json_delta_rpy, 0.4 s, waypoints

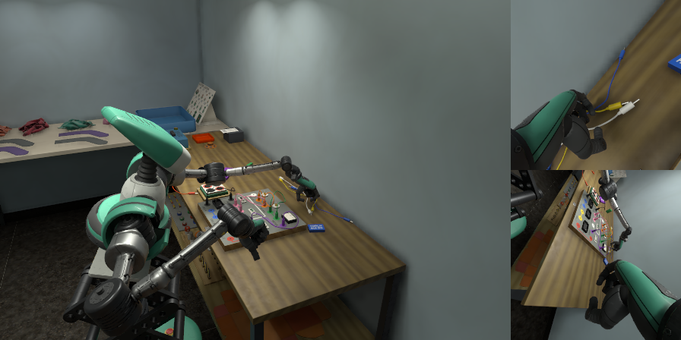R 437 -290 1005, 43 -4 -90, 9 100 0, 13, tips 18 27 106, 17 67 108, 6 43 74, -10 40 67, -21 39 60. L 756 307 821, 0 0 -100, -100 4 0, 13, tips 17 -27 107, 18 -67 108, 6 -44 74, -10 -40 66, -21 -39 60. Base. Camera 309 -1164 1667, 12 90 -41, 99 -13 0

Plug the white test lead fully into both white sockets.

{"right": {"position": {"x": 0.0, "y": 0.1, "z": -0.1}, "grip": 0.15, "thumb": {"thumb_x": -0.3, "thumb_y": -0.6, "thumb_z": 0.1}, "index": {"index_x": 0.1, "index_y": 0.2, "index_z": 0.0}, "middle": {"middle_x": -0.2, "middle_y": 0.2, "middle_z": 0.8}, "ring": {"ring_x": -0.2, "ring_y": 0.1, "ring_z": 0.0}, "little": {"little_x": -0.5, "little_y": 0.7, "little_z": -0.8}}, "left": {"position": {"x": -5.1, "y": 3.0, "z": -28.6}, "rotation": {"roll": 0.0, "pitch": 0.0, "yaw": 0.2}, "thumb": {"thumb_x": 0.4, "thumb_y": -0.3, "thumb_z": 0.6}, "index": {"index_x": -0.1, "index_y": -0.6, "index_z": 0.1}, "middle": {"middle_x": -0.1, "middle_y": 0.0, "middle_z": 0.0}, "ring": {"ring_x": 0.0, "ring_y": 0.4, "ring_z": 0.3}, "little": {"little_x": 0.3, "little_y": 0.1, "little_z": 0.1}}, "base": {"forward": -0.1, "left": 0.1, "turn_left": 0.0}}
